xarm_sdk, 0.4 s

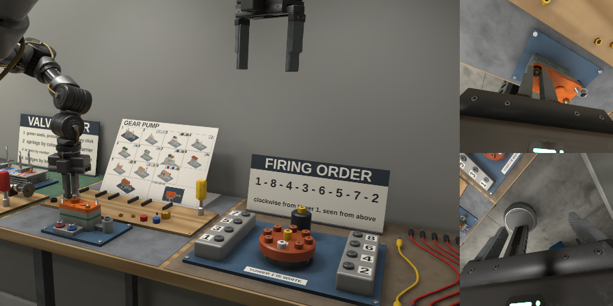R 499 -389 486, 0 0 -100, 0 -100 0, 110. L 381 308 85, 0 0 -100, 69 -72 0, 12. Camera 36 -891 484, 60 77 -22, 79 -61 3
right.set_servo_cartesian([499.1, -389.0, 486.4, -180.0, 0.0, 0.0])
right.set_gripper_position(850)
left.set_servo_cartesian([380.6, 308.3, 85.2, 179.8, 0.0, 43.9])
left.set_gripper_position(96)

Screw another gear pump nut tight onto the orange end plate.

right.set_servo_cartesian([499.1, -389.2, 486.3, -180.0, 0.0, -0.1])
left.set_servo_cartesian([380.7, 308.3, 92.5, 179.8, 0.0, 42.9])
left.set_gripper_position(213)
